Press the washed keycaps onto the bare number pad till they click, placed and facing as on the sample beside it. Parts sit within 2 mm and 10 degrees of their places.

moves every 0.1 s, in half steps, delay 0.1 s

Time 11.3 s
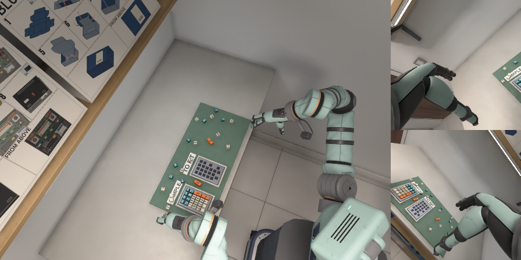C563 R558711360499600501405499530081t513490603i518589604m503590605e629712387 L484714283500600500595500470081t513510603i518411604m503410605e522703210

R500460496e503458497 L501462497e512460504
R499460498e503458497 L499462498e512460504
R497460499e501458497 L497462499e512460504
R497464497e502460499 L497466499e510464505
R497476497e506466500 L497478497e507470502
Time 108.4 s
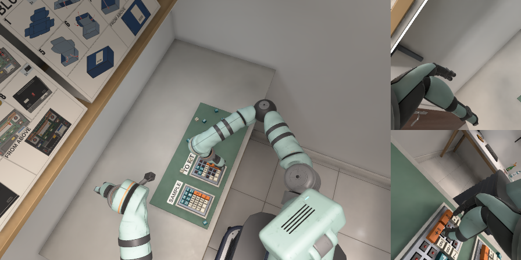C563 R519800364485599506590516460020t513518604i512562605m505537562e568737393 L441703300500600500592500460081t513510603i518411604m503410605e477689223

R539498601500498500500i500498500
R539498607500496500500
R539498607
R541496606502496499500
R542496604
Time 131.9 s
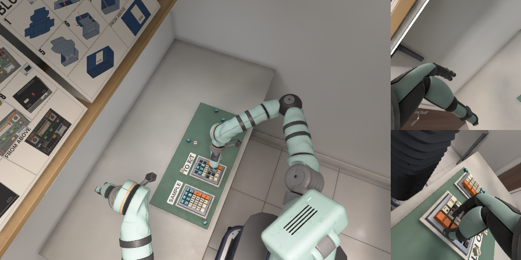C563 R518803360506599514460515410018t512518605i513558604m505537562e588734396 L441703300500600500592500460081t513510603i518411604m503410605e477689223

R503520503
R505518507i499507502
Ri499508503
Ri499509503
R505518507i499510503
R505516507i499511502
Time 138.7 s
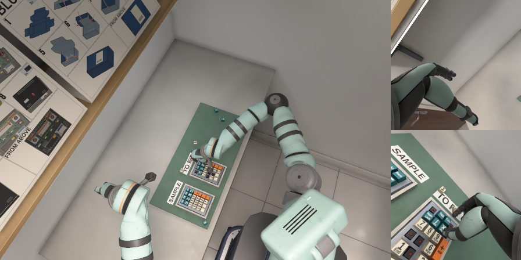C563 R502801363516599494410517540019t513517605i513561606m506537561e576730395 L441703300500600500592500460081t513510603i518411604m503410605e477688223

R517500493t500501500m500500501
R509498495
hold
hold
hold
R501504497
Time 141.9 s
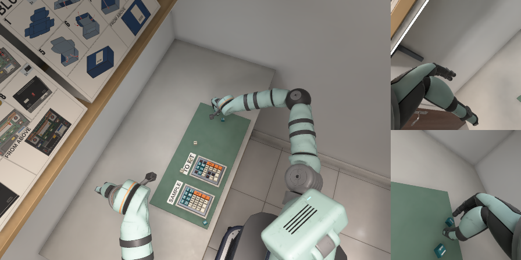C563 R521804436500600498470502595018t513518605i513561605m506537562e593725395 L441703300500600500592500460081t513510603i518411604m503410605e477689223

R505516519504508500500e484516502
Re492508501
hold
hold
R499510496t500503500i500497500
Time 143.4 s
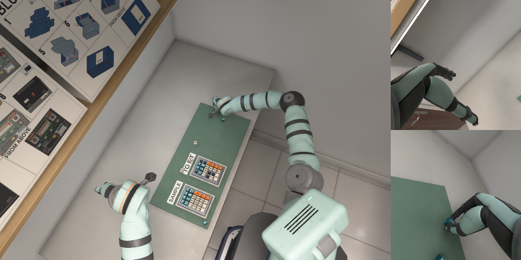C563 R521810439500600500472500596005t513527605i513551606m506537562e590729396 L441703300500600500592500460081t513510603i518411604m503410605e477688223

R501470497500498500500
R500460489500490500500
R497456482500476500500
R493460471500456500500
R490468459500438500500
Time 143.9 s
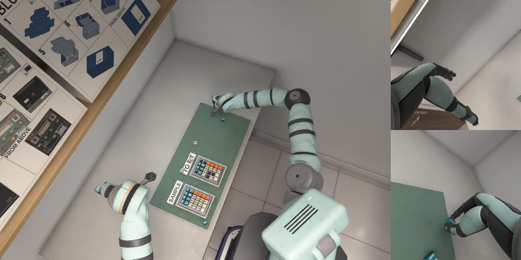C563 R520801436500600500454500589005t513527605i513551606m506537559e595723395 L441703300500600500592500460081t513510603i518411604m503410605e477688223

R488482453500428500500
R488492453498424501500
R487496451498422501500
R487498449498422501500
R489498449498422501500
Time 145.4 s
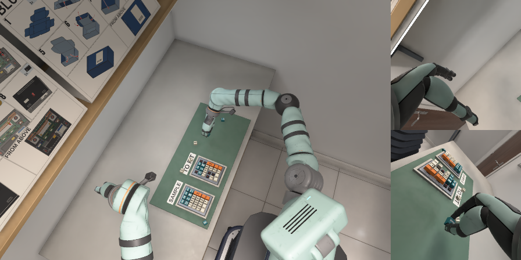C563 R509799396499600500456500410005t513527605i513551606m506537559e583735396 L441703300500600500592500460081t513510603i518411604m503410605e477688223

R489496450501424497500t501503499i500497499m500500499
R487496449501424497500
R487498449500424500500
R489498450500424500500
R491496450502424499500
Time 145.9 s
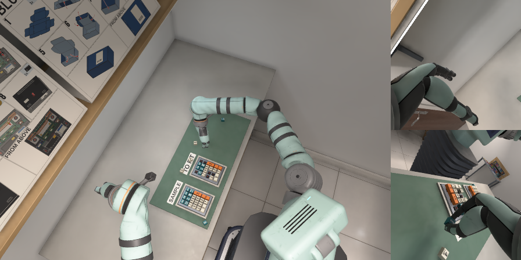C563 R505799383500600500529500404005t513526605i513551605m506537558e565740392 L441703300500600500592500460081t513510603i518411604m503410605e477688223

R489496450502424499500
R489498450502424499500e437498475
R488500453500426500500
R490504457500434500500
R493508466500450500500
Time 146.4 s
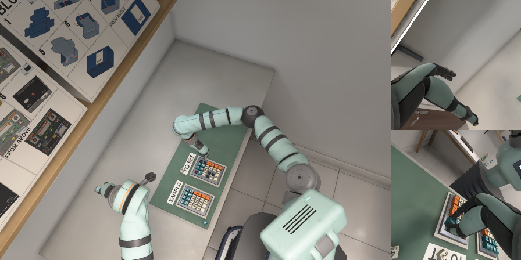C563 R502800371500600500584500446005t513526605i513551605m506537558e551740386 L441703300500600500592500460081t513510603i518411604m503410605e477689223

R498510477500468500500
R499506487502486499500
hold
R502496499500500500500
hold
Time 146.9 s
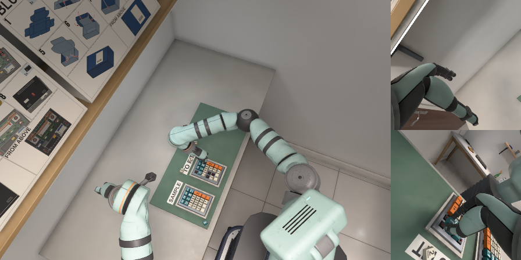C563 R501802368500600500592500460005t513526605i513551605m506537558e548741384 L441703300500600500592500460081t513510603i518411604m503410605e477689223

R503500497i500498499
R502510499500498500500t500501500i500499500
R503518503t500499500i500501500
R503512501500498500500t500498500i500501500
R502504499t500498500i500502500
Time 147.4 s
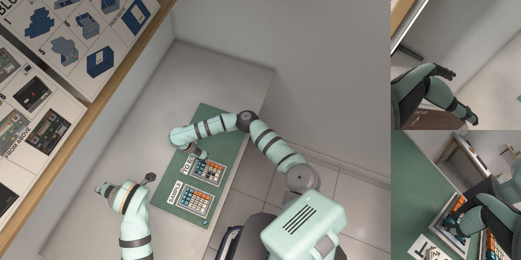C563 R501805369500600500592500461007t513525605i513552606m506537558e548744383 L441703300500600500592500460081t513510603i518411604m503410605e477689223

Rt500497500i500503500
R501496497t500495500i500506500m500500501
R499486498500502500500t500494500i500507500m500500502
R496478501
R486480503500502500500m500500502
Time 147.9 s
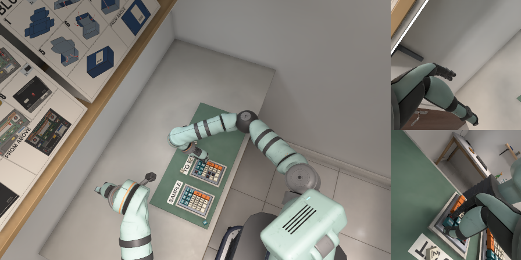C563 R501803369500600500592500461017t513519605i513559606m506537560e547742383 L441703300500600500592500460081t513510603i518411604m503410605e477689223

R476488505m500500502
R478494504
R484498502
hold
hold
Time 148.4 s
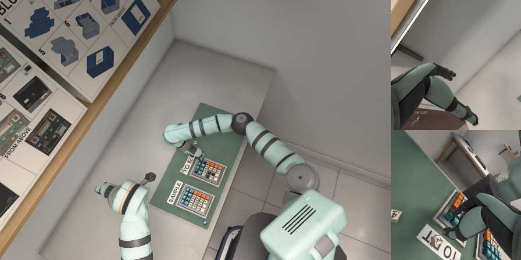C563 R495802370501600500592499460018t513518605i513561606m506537562e543742380 L441703300500600500592500460081t513510603i518411604m503410605e477689223

R504496499501502502500
hold
hold
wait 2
R501504497
R501512497
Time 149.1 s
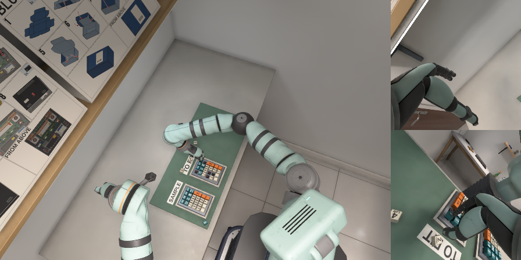C563 R496802370500600500591500459018t513518605i513561606m506537562e543742381 L441703300500600500592500460081t513510603i518411604m503410605e477689223

R501512497
R502516499
R500518500
R500520500
R498520501i499502501
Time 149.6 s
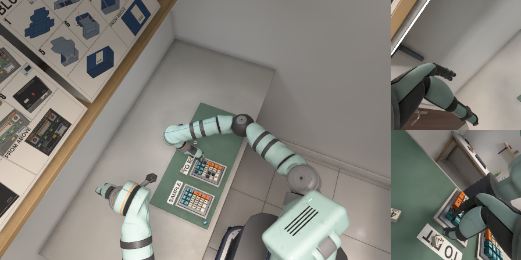C563 R496804370501600500591499459017t513518605i513559605m506537562e542743380 L441703299500600500592500460081t513510603i518411604m503410605e477689224

Ri499503501
hold
R500520500
R500516500i499503502
R500500500
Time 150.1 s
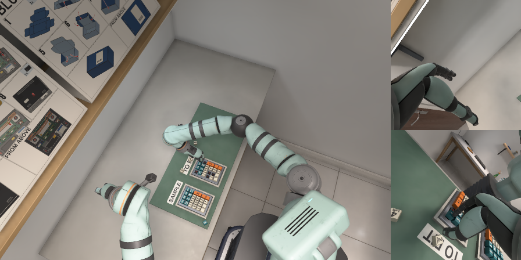C563 R496804370501600500591499459018t513518605i513560604m506537562e542743379 L441703300500600500592500460081t513510603i518411604m503410605e477689224

R500484500501502504500
R497480499502512506500
R497484497503526507500i500499500
R492498497505546509500
R484508498508564510500i501498499
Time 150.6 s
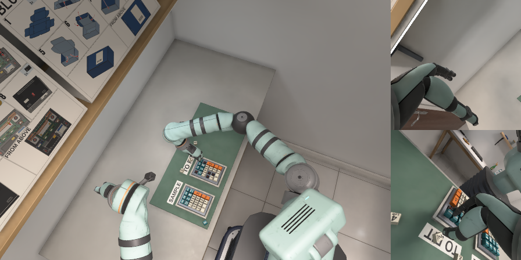C563 R494802370497600503581504442019t513518605i512562606m506537562e545742382 L441703300500600500592500460081t513510603i518411604m503410605e477689223

R480512499511572511500
R478514500513570510500i500499499
R485512499509552507500
R490510497504534505500
R497506497503516501500
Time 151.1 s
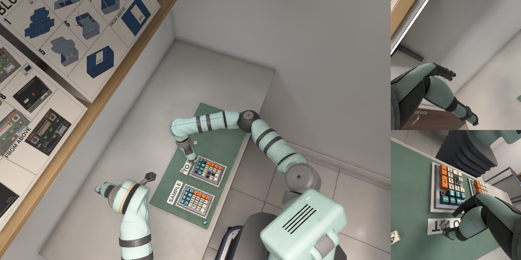C563 R488806371494599514538515409018t513518605i513560605m506537562e550745385 L441703300500600500592500460081t513510603i518411604m503410605e477689223

hold
hold
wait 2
R504498499
hold
hold
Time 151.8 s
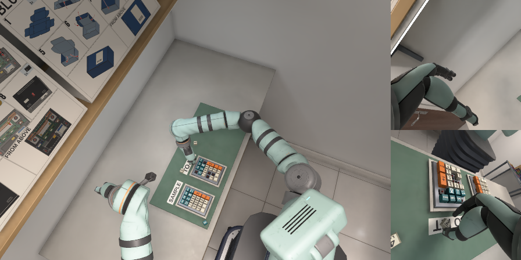C563 R489806371494599515537516408018t513518605i513560605m506537562e551745385 L441703300500600500592500460081t513510603i518411604m503410605e477689223

hold
R502508499500502500500t500506500i500496500
R502518499500504500500
R502516499i500496500
R502508499t500505500i500496500
Rt500504500i500496500
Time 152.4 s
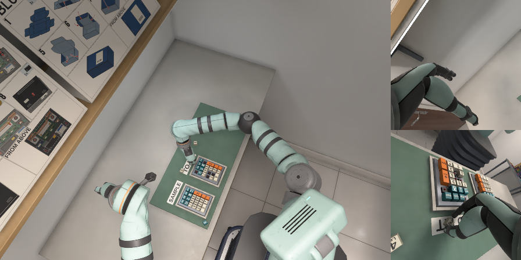C563 R489810371495599514535515408011t513524605i513556605m506537562e551748384 L441703300500600500592500460081t513510603i518411604m503410605e477689223

Rt499505500i500496500
Rt499505500i500495500
Rt500503500i501495500
Rt501504499i501497499
R501494497t501504498m500500498
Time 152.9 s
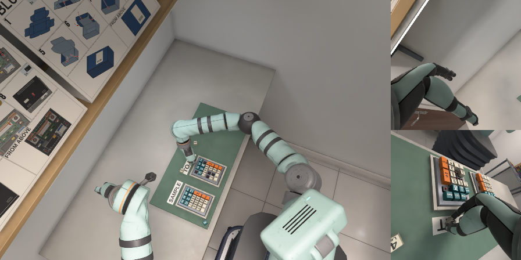C563 R489810371495599515535515408005t513527605i513552606m506537562e551748384 L441703300500600500592500460081t513510603i518411604m503410605e477689223

R501482497i500498499
R503470497501502502500m500500497
R506462493501510502500
R510458492500522500500
R516462487502540499500
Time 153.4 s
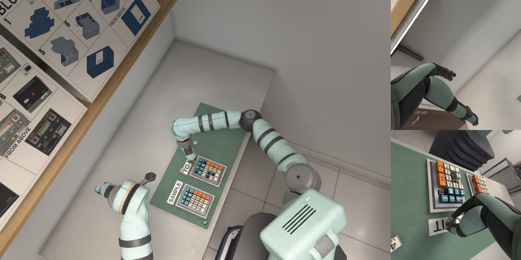C563 R489804371495599515530516406004t513528604i513553605m506537559e554743387 L441703300500600500592500460081t513510603i518411604m503410605e477689223

R522472481502558499500
R526484479502566499500
R526494479502570499500
R526498479502572499500
R526496479504572499500e544474513
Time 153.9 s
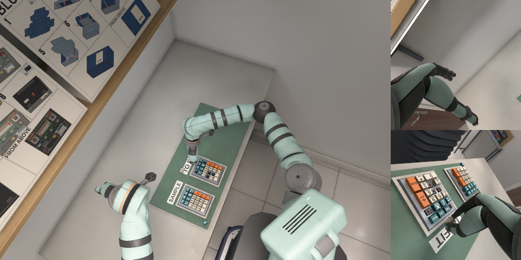C563 R496799366505598518472519406004t513528604i513553605m506537559e569738393 L441703300500600500592500460081t513510603i518411604m503410605e477689223

R526498479504570499500e540470510
R526498479502570499500
R526498479501572497500
R526496479501572497500t500502500i501496499
R526496479501570497500
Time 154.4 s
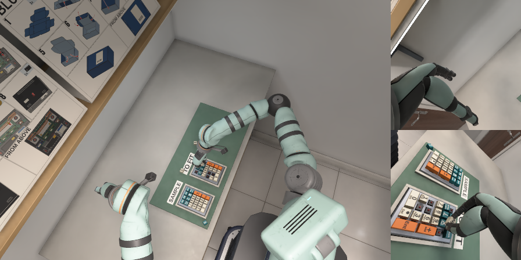C563 R503799361518598513419522445004t513528604i513553605m506537559e579731395 L441703300500600500592500460081t513510603i518411604m503410605e477689223

R526498479500572496500
R527498481499572496500
R525496482499572498500
R525500482500570496500
R525506482500564496500
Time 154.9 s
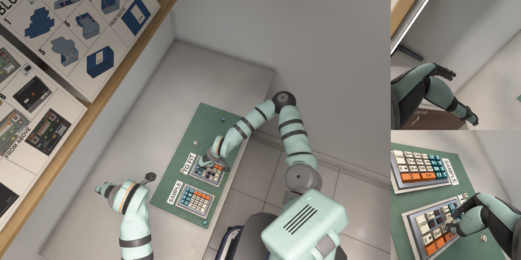C563 R511799355524597498403524508005t513528605i513552605m506537559e581729395 L441703300500600500592500460081t513510603i518411604m503410605e477689223

R518510485499548498500
R511510489499530498500
R507506495500514500500
R503500497500506500500
hold
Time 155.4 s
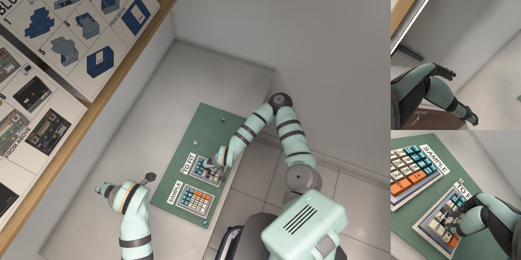C563 R514802353523597489411526539005t513528605i513552605m506537559e579731395 L441703300500600500592500460081t513510603i518411604m503410605e477689223

hold
R502502493504502505500i500498499
R503508490505506509500t500501500i500499500
R503506492t500499500i500501500
R502502495501502502500t500498500i500501500
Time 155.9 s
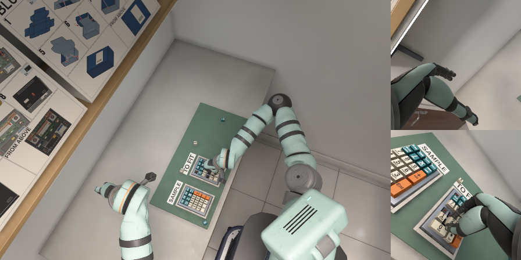C563 R514803352520598491412522542006t513527605i513553605m506537559e578733395 L441703300500600500592500460081t513510603i518411604m503410605e477689223

Rt500498500i500502500
Rt500497500i500503500
R503488497501498504500t500493500i500506500m500500501
R507478497502496506500t500493500i500506500m500500502
R517482493502496506500
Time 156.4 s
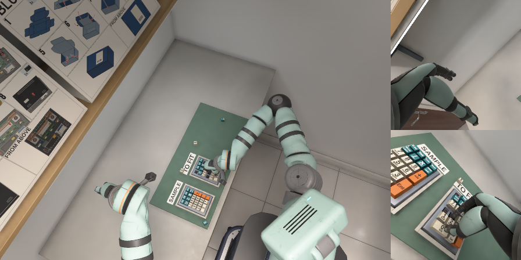C563 R514803351518598491411520542013t513522605i513558605m506537559e579732395 L441703300500600500592500460081t513510603i518411604m503410605e477689223

R527490492504498505500m500500502
R525496492503498503500m500500502
R515498494501498502500
R507500495
hold
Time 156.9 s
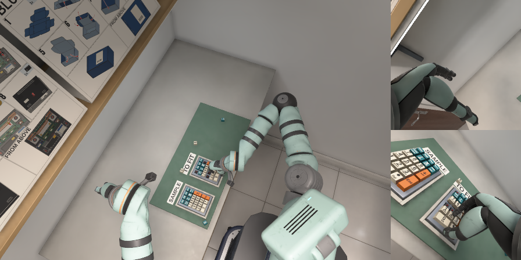C563 R519801350515599494410516540018t513518605i513561605m506537562e583731396 L441703300500600500592500460081t513510603i518411604m503410605e477689223

hold
R501496497
hold
R502504499
R500512500
R499514498i499500500
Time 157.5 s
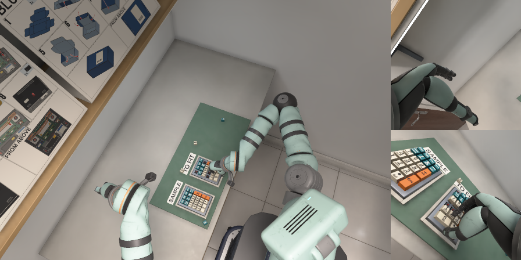C563 R519802350514599494410516540018t513518605i513560605m506537562e583732396 L441703300500600500592500460081t513510603i518411604m503410605e477689223

R503518497500500500500
R504518499i499505502
R504518500i499508502
Ri499510503
Ri499513503
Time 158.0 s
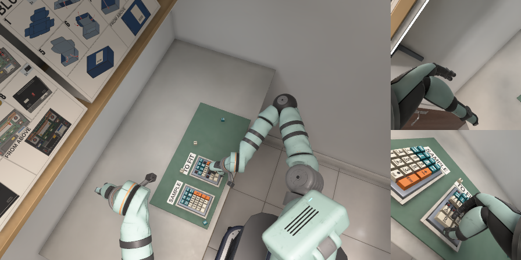C563 R519803350513599494409514540014t513518605i513552603m506537562e583733396 L441703300500600500592500460081t513510603i518411604m503410605e477689223

Ri499515503
Ri499517503
Ri498518503
R502518499i498519503
R500520500i498521503
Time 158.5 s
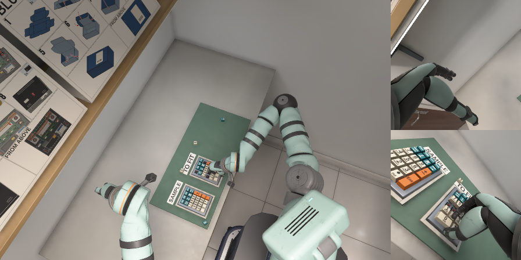C563 R519803350512599494409514540015t513518605i513553603m506537562e583733396 L441703300500600500592500460081t513510603i518411604m503410605e477689224

R501520502i498522503
R501520502i498524503
Ri498526502
Ri498528502
Ri498530502
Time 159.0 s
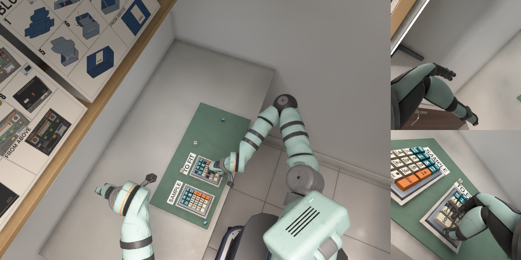C563 R518803350512599494409514540014t513518605i514552604m506537562e583733396 L441703300500600500592500460081t513510603i518411604m503410605e477689224

R503522501i498531501
Ri498532500
Ri498533499
Ri498534499
Ri498535499
R498524505i498536499
Ri498537498
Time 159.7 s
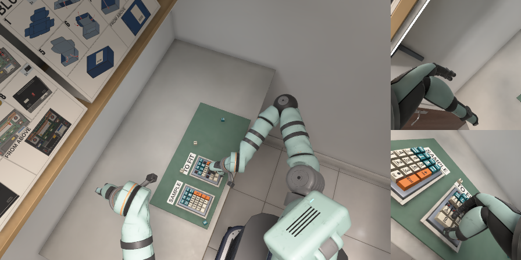C563 R518803350512599494409514540015t513518605i514554604m506537562e583733396 L442703299499600500592500460081t513510603i518411604m503410605e477689224

R498524505i498538498
Ri498539498
Ri498539497
Ri498540497
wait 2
R501506504i497540497
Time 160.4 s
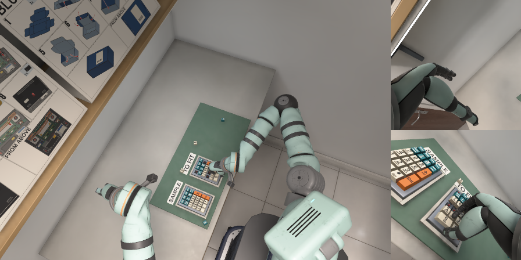C563 R518803350512599494409514540015t513518605i514554604m506537562e583733396 L442703299499600500592501460081t513510603i518411604m503410605e477689224

R505484502
R505482513499506498500
R507484529501514502500i500486502
R515486561505528507500i501471504
R522492590508542510500i502472503
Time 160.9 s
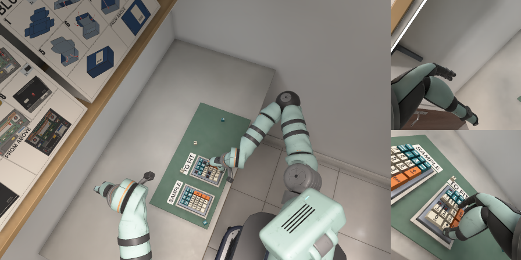C563 R520800359510599493415512550026t513518605i511576605m506537562e589728396 L440703301500600500592500460081t513510603i518411604m503410605e477688223

R522496607510550509500
R519498615510552509500i501494500
R517498620513554510500
R517498620514554509500
R518498619514554508500
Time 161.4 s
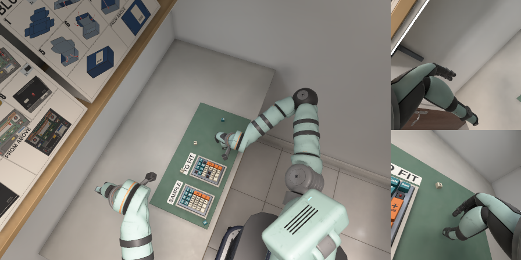C563 R525800391499600501449499586018t513518605i513561606m506537562e600722394 L441703300500600500592500460081t513510603i518411604m503410605e477689223

R520496617515554505500e489500500
R518504613517554504500
R514514608516550502500
R511522584513538501500
R509528552509526501500
